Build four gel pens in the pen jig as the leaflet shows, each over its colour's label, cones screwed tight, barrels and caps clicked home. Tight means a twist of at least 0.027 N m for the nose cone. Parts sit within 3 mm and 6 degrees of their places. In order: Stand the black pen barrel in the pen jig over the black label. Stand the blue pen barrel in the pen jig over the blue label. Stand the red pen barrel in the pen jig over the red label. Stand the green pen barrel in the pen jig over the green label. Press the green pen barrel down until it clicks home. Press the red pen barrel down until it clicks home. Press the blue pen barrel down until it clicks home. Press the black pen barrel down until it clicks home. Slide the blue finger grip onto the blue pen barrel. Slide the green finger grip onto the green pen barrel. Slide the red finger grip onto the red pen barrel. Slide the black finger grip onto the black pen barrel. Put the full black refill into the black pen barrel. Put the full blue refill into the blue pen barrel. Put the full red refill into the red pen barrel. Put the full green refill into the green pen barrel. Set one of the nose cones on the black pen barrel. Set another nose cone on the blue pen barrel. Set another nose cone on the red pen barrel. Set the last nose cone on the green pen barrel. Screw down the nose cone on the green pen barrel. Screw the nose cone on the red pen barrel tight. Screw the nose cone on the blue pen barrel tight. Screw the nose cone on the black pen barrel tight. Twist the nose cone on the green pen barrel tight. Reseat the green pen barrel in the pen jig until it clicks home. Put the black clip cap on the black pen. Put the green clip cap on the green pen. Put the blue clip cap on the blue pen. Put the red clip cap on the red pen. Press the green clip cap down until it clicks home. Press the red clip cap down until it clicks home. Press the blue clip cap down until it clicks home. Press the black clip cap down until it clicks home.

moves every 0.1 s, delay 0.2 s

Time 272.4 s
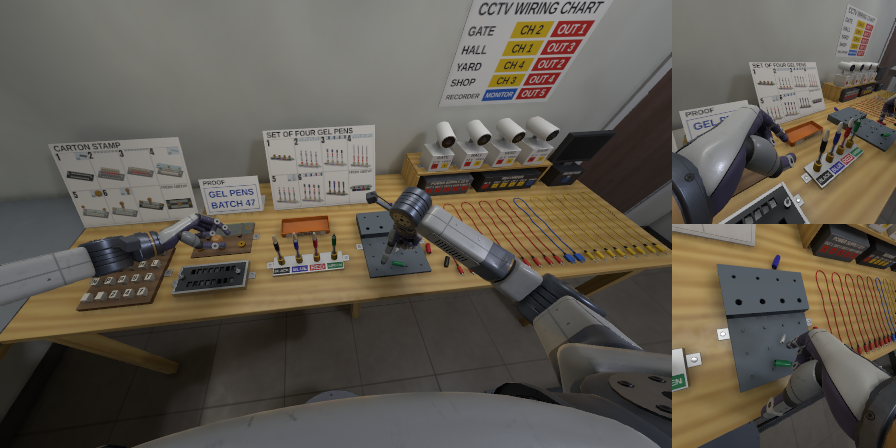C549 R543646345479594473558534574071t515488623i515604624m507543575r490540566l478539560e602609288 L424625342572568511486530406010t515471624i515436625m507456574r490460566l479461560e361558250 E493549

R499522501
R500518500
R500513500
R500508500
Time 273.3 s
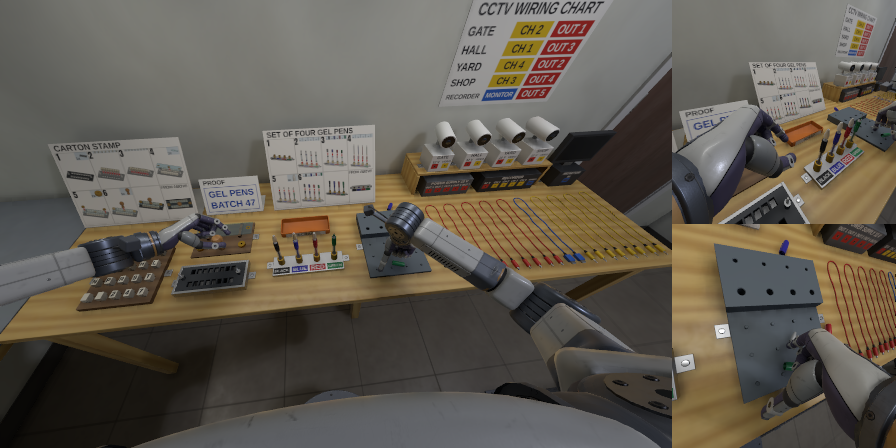C549 R542658345479594473558534574071t515488623i515604624m507543575r490540566l478539560e601613285 L424625342572568511486530406010t515471624i515436625m507456574r490460566l479461560e361558250 E493549

R504500505
R503500505
R504500505
R504500504
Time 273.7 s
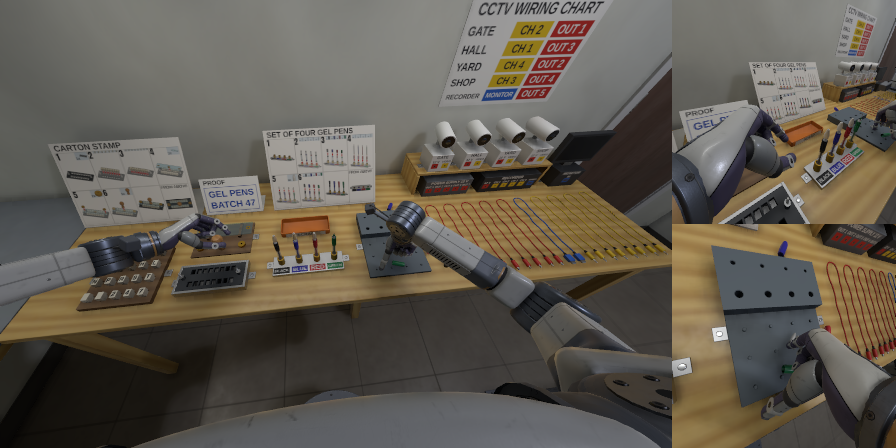C549 R543658347479594473558534574071t515488623i515604624m507543575r490540566l478539560e601612286 L424625342572568511486530406010t515471624i515436625m507456574r490460566l479461560e361558250 E493549

R504500504
R503500504
R502500503
hold
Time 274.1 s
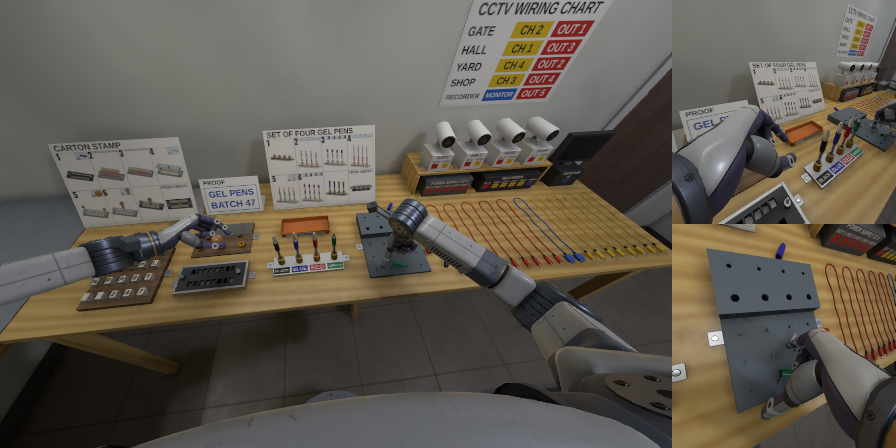C549 R545658349479594473558534574071t515488623i515604624m507543575r490540566l478539560e601612286 L424625342572568511486530406010t515471624i515436625m507456574r490460566l479461560e361558250 E493549

hold
hold
hold
hold
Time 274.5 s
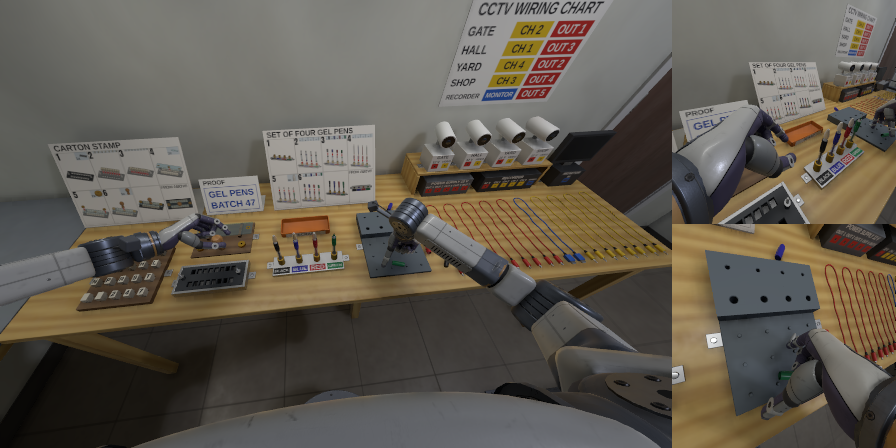C549 R545658349479594473558534574071t515488623i515604624m507543575r490540566l478539560e601612286 L424625342572568511486530406010t515471624i515436625m507456574r490460566l479461560e361558250 E493549

R499483499t500511501i500488501
R499469499500499500500
R501469502502494501500t500514500i500487500e509487505
R505483504503489502500t500512500i500489500
R507494506504484504500t500514500i500488500
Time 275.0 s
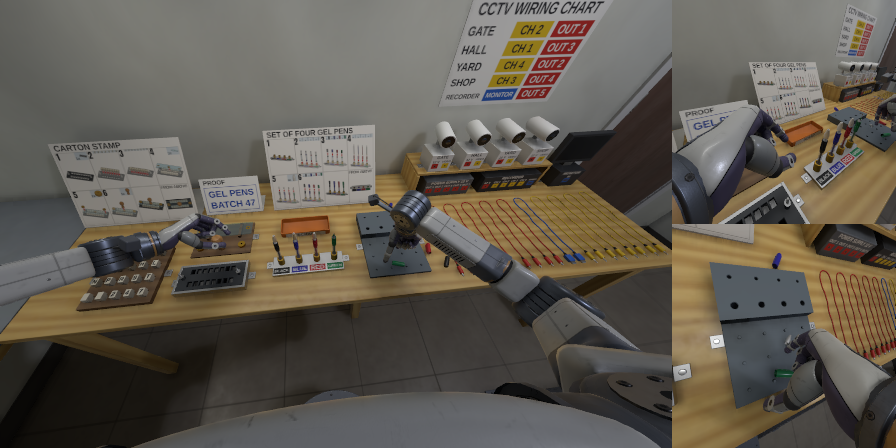C549 R545650349479594473557534575055t515498624i515592625m507543575r490540566l478539560e602610287 L424625342572568511486530406010t515471624i515436625m507456574r490460566l479461560e361558250 E493549

R508500507505482505500t500514500i500488500
R508502507505481504500t500512500i500488500
R508502507506481504500t500510500i500488500
R507503506505482504500t500508500i500493500
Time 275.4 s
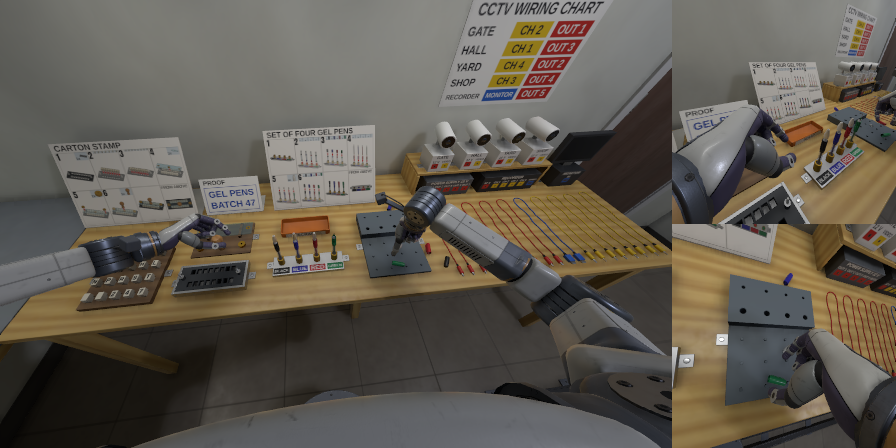C549 R548648352480595475537531587030t515515624i515577625m507543575r490540566l478539560e608606285 L424625342572568511486530406010t515471624i515436625m507456574r490460566l479461560e361558250 E493549

R506503505505482504500t500508500i500494500
R505502505505482504500t500499500m500500499l500500499
R505501504505481504500t500499500i500496500m500500498r500500499
R505501504505481504500t500501500m499500500r499500500l501500500
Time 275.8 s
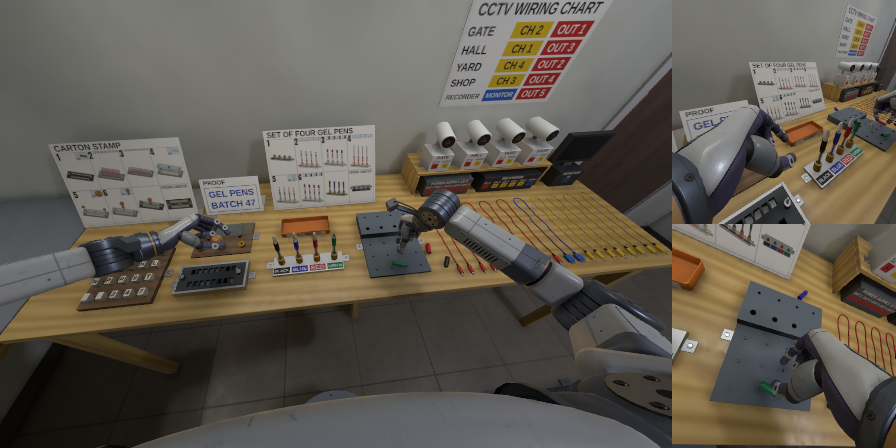C549 R550649354482595476511526596015t515525624i515567626m507543575r490540566l478539560e613603282 L424625342572568511486530406010t515471624i515436625m507456574r490460566l479461560e361558250 E493549

R505501505505481504500m499500499r500500499l501500500
R505502505505482504500t500501500m500500501r500500501
R506502505505482504500t500503500i500501500
R505502504505481503500l500500501
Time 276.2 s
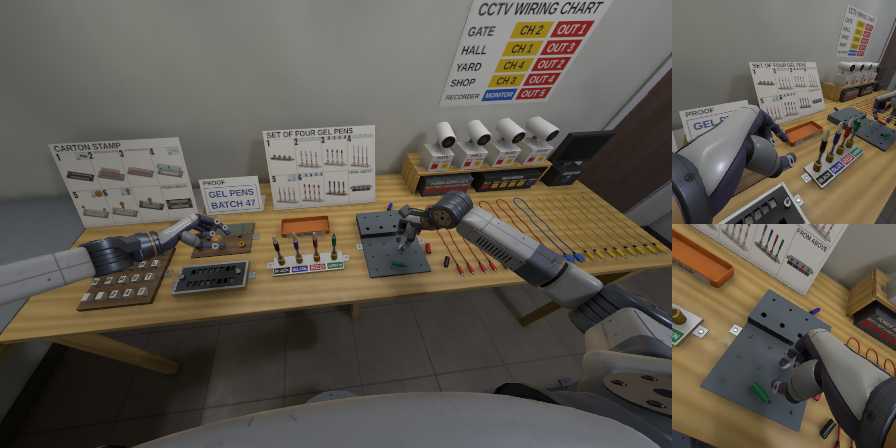C549 R552650356483596478484519597013t515526624i515564626m506543573r490540565l479539559e617600279 L424625342572568511486530406010t515471624i515436625m507456574r490460566l479461560e361558250 E493549

R505502504505481503500
R505502504504481503500
R506502505504481503500
R506502506505481503500
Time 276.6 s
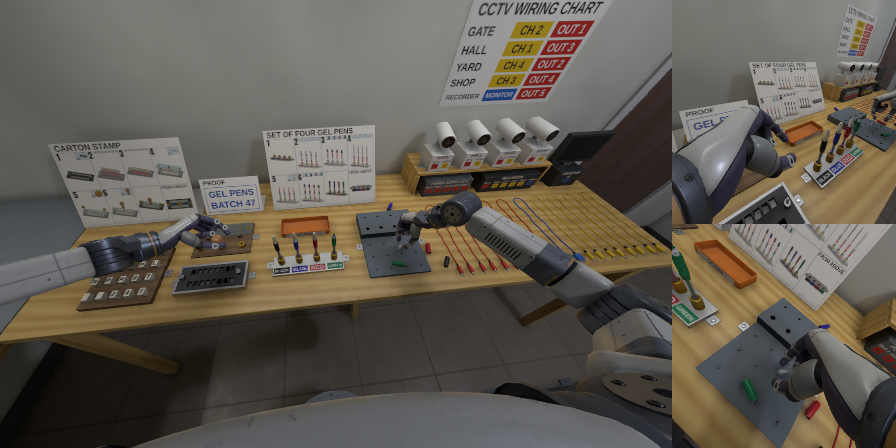C549 R555651358484597480455511589011t515528624i515565626m507543574r490540566l479539560e619598278 L424625342572568511486530406010t515471624i515436625m507456574r490460566l479461560e361558250 E493549

R506502507505481503500
R508502508504481503500
R508502508504482503500
R507503506503486502500
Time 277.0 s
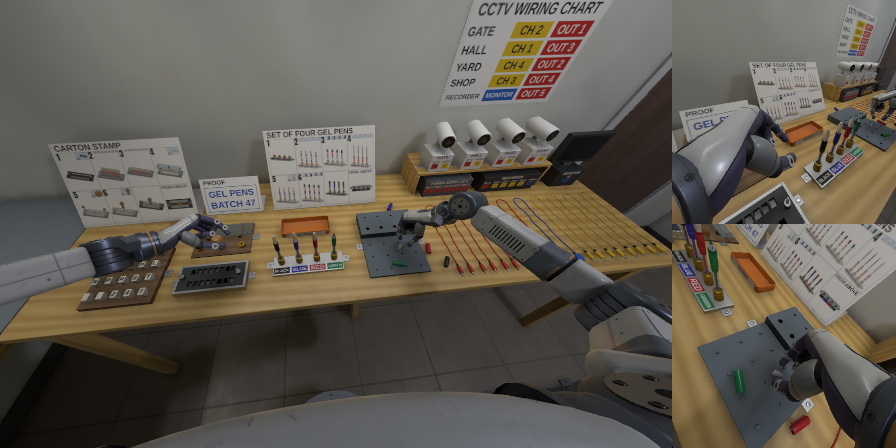C549 R558651361485597482433504574011t515528624i515565626m507543574r490540566l479539560e618599280 L424625342572568511486530406010t515471624i515436625m507456574r490460566l479461560e361558250 E493549

R505502504502490501500
hold
hold
R500500500500500500500
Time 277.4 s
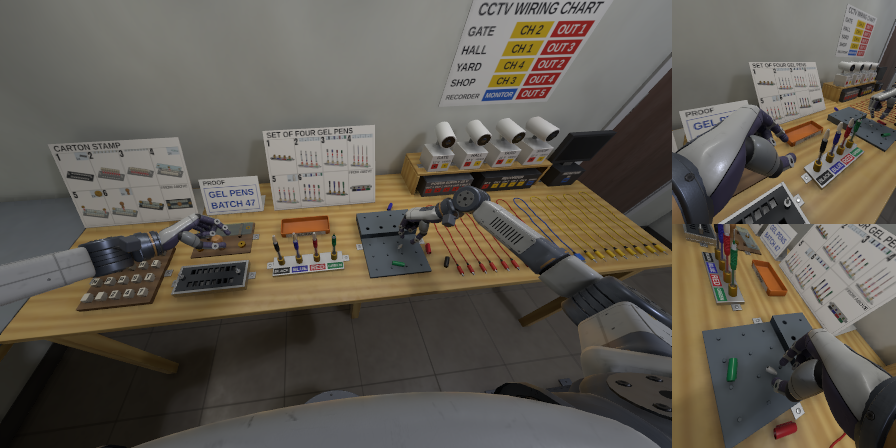C549 R560652363486598483422500563011t515528624i515565626m507543574r490540566l479539560e615600282 L424625342572568511486530406010t515471624i515436625m507456574r490460566l479461560e361558250 E493549

hold
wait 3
R491509499500502500500
R485517499500504500500
R487523499
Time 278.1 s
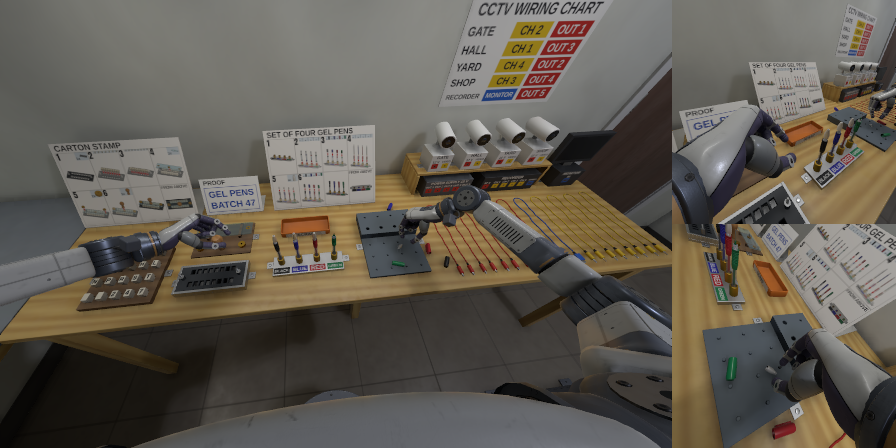C549 R559653363486598483423500564011t515528624i515565626m507543574r490540566l479539560e615601282 L424625342572568511486530406010t515471624i515436625m507456574r490460566l479461560e361558250 E493549

R496521501500502500500
R500519500
R501513500
R500507499
